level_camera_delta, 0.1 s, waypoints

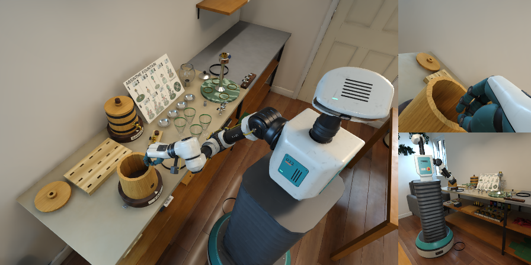R -182 810 555, -33 94 8, -91 -34 23, 0, tips 14 46 123, 24 59 125, 5 52 128, -10 42 60, -21 40 54. Base. Camera 1857, 2 74 68, 100 -3 0

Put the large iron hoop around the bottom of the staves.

R500500499t500499501i500500500m500497499r500500499l501500500 B500500498
